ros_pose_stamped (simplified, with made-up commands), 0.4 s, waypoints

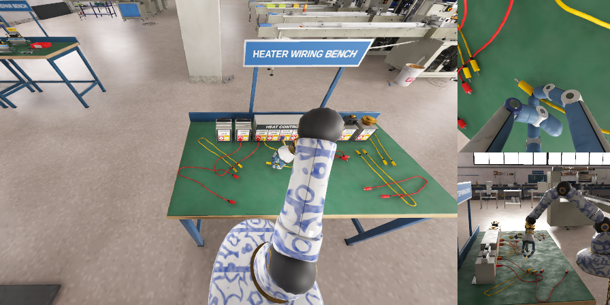R 538 -94 32, 15 44 -89, -28 -84 -46, 15, tips 0 27 101, 7 4 143, -9 5 144. Base. Head 0 49. Camera 18 151 712, 66 0 -75, 0 -100 0
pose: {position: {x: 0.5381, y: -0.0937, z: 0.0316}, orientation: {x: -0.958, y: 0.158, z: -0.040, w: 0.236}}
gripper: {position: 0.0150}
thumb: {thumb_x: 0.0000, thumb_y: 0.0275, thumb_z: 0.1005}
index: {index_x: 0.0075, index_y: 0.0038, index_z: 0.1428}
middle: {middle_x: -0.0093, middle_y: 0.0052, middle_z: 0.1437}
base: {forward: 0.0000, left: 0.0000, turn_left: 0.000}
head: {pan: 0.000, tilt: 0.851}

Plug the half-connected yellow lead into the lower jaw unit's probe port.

pose: {position: {x: 0.5260, y: -0.0214, z: 0.0414}, orientation: {x: -0.963, y: 0.124, z: -0.033, w: 0.236}}
gripper: {position: 0.0000}
thumb: {thumb_x: 0.0000, thumb_y: 0.0285, thumb_z: 0.1015}
index: {index_x: -0.0036, index_y: 0.0005, index_z: 0.1367}
middle: {middle_x: 0.0030, middle_y: 0.0020, middle_z: 0.1376}
base: {forward: -0.0001, left: 0.0000, turn_left: 0.000}
